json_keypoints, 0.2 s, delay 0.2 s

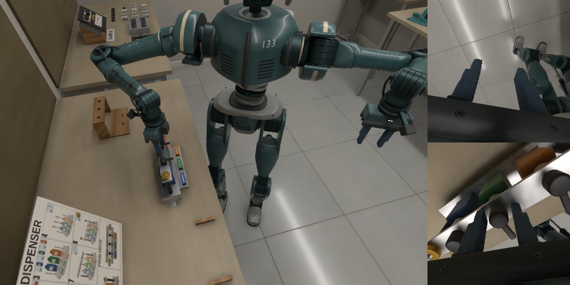R 326 -269 977, 1 1 -100, -99 -15 -1, 34. L 260 408 1110, -1 0 -100, -1 -100 0, 46. Base. Camera 876 94 1687, -64 -18 -74, -25 97 -2
{"right": {"points": [325.0, -269.9, 1097.2, 352.5, -264.5, 977.4, 299.0, -272.7, 977.0]}, "left": {"points": [261.1, 408.6, 1230.4, 260.2, 375.5, 1110.5, 260.6, 441.0, 1110.3]}, "base": [0.0, 0.0, 0.000]}

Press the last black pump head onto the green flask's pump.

{"right": {"points": [329.8, -288.6, 1149.0, 356.2, -281.7, 1029.0, 303.5, -294.0, 1028.9]}, "left": {"points": [261.2, 408.5, 1230.3, 260.4, 375.4, 1110.4, 260.7, 440.9, 1110.2]}}
